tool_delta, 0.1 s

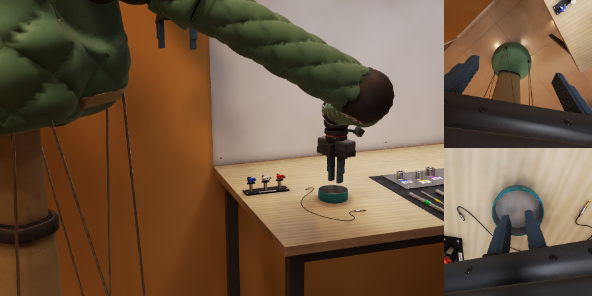R 328 545 1704, 0 100 0, 63 0 -77, 22. L -137 140 1770, 0 100 0, 82 0 -58, 110. Camera 611, -1 25 97, 100 3 0

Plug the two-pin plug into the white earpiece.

R501480501500500499500 L500500500500500500500
